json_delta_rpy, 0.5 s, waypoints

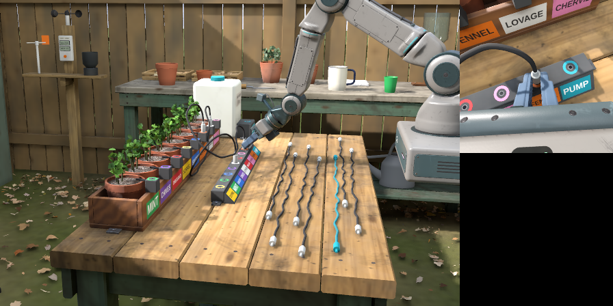R 643 -195 54, 70 -20 -68, -27 -96 1, 12. Base. Camera 324 1576 487, 20 -95 -25, -98 -21 1

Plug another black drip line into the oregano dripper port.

{"arm": {"position": {"x": 0.1, "y": 0.0, "z": -0.1}, "grip": 0.21}}
